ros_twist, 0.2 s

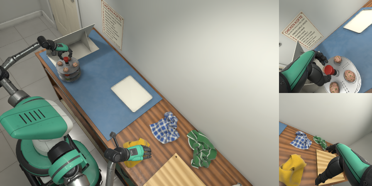R 378 -387 304, 21 -11 -97, 88 -41 24, 96, tips 15 -12 123, 21 106 124, 4 106 125, -13 107 122, -28 104 102. L 440 491 221, 1 -1 -100, -100 7 -1, 40, tips 12 -19 124, 23 -74 125, 6 -73 125, -10 -41 63, -21 -39 59. Base. Camera 116 -485 1354, 42 31 -85, 74 -66 13

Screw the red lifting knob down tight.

right_twist: {linear: {x: 0.000, y: 0.000, z: 0.000}, angular: {x: 0.00, y: 0.00, z: 0.00}}
right_gripper: {position: 0.096}
right_thumb: {thumb_x: 0.000, thumb_y: 0.000, thumb_z: 0.000}
right_index: {index_x: 0.000, index_y: 0.000, index_z: 0.000}
right_middle: {middle_x: 0.000, middle_y: 0.000, middle_z: 0.000}
right_ring: {ring_x: 0.000, ring_y: 0.000, ring_z: 0.000}
right_little: {little_x: 0.000, little_y: 0.000, little_z: 0.000}
left_twist: {linear: {x: 0.001, y: -0.004, z: 0.000}, angular: {x: -0.01, y: -0.01, z: 0.06}}
left_gripper: {position: 0.020}
left_thumb: {thumb_x: 0.001, thumb_y: -0.006, thumb_z: -0.002}
left_index: {index_x: -0.001, index_y: -0.007, index_z: 0.000}
left_middle: {middle_x: -0.001, middle_y: -0.006, middle_z: 0.003}
left_ring: {ring_x: 0.000, ring_y: 0.000, ring_z: 0.000}
left_little: {little_x: 0.000, little_y: 0.000, little_z: 0.000}
cmd_vel: {linear: {x: 0.000, y: 0.000}, angular: {z: 0.00}}
